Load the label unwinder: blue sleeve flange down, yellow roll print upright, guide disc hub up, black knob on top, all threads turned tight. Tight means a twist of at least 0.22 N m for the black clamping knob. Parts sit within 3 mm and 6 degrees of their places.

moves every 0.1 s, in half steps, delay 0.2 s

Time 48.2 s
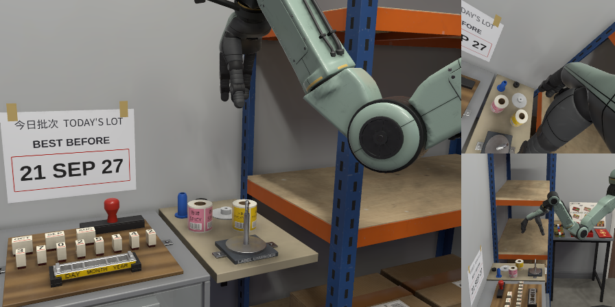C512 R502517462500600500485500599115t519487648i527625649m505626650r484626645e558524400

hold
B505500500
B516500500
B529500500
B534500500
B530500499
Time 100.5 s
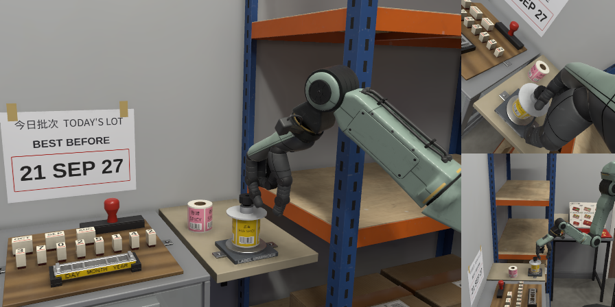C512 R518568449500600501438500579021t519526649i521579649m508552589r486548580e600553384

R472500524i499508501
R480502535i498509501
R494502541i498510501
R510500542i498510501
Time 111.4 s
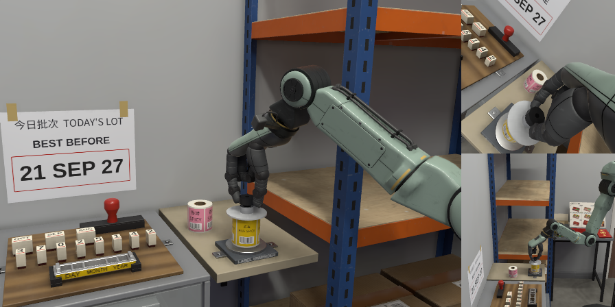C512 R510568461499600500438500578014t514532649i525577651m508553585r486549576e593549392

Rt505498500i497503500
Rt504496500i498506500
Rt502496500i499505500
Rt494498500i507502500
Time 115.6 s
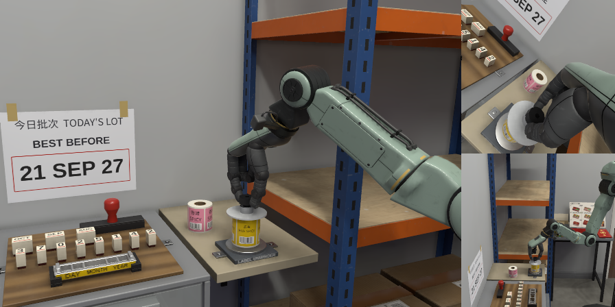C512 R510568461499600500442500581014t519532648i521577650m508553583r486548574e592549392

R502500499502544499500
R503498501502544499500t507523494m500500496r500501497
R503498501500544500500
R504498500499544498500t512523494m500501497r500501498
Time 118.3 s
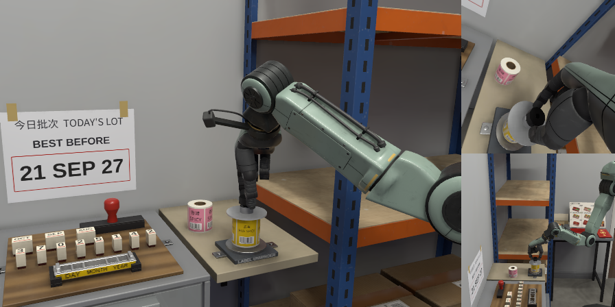C512 R510567461500600500496500600018t512530648i523580650m508554576r486552567e583546391

R511448486502512526500t505491500i498511500m500498509r500497508
R517456480504514529500t503490500i499509500m500500507r500499506
R519464477503514532500t502489500i500509500r500500504
R519472475503514532500t501489500i499510500m499501503r500500503
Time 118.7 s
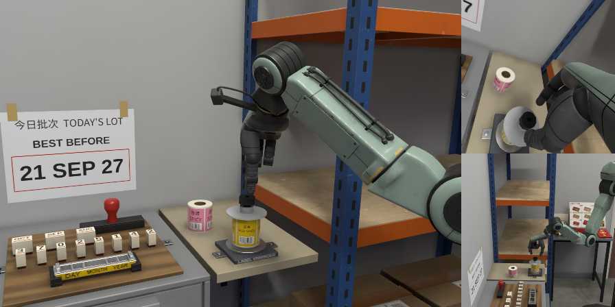C512 R511556459486599502503498600035t518519648i520594650m508552586r486548576e586548390

R519480472502514530500t501494500
R519484468503516532500m500500501
R521486467503516532500
R522484464504514529500
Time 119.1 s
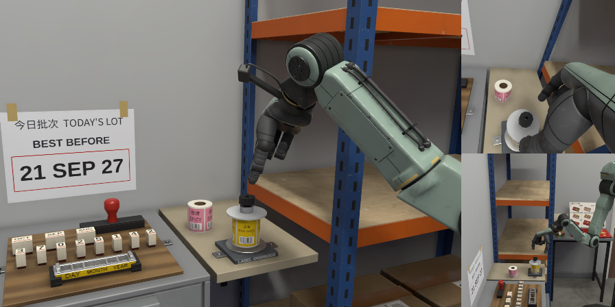C512 R515550453463593507514498599052t520508648i519604650m508553590r486548579e597552383

R520484465502512526500
R517488471501508520500
R512492480500504513500
R506496490
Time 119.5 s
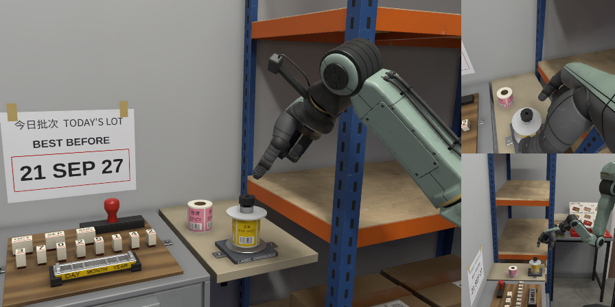C512 R518546446445582514525500597052t520508648i519605650m508552590r486548579e607555376

hold
R500500500500500500500
hold
hold
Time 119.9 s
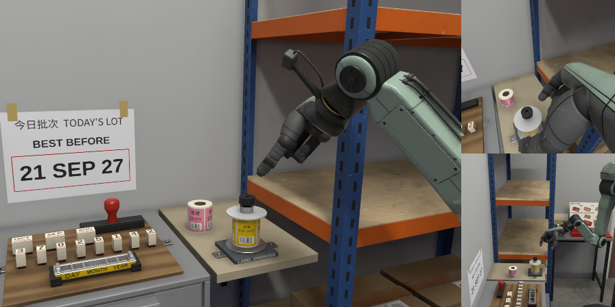C512 R520545444442580515526501597052t520508648i519605650m508552590r486548579e609555375

hold
hold
hold
hold
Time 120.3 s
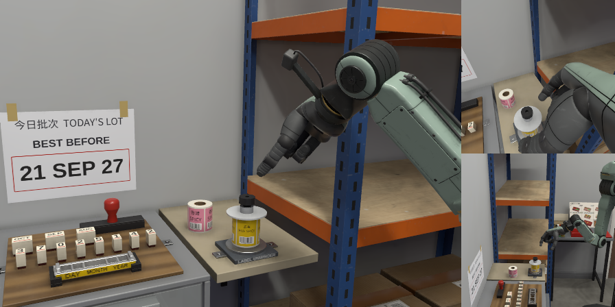C512 R520545444442580515526501597052t520508648i519605650m508552590r486548579e609555375

hold
hold
hold
hold
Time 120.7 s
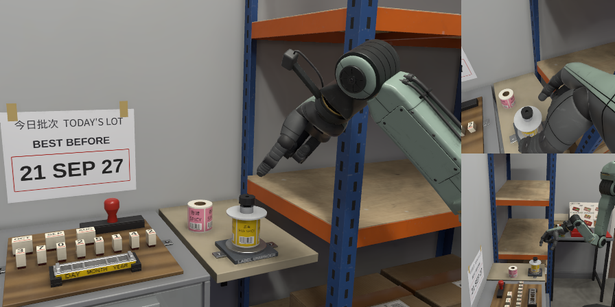C512 R520546444442580515526501597052t520508648i519605650m508552590r486548579e609555375

done
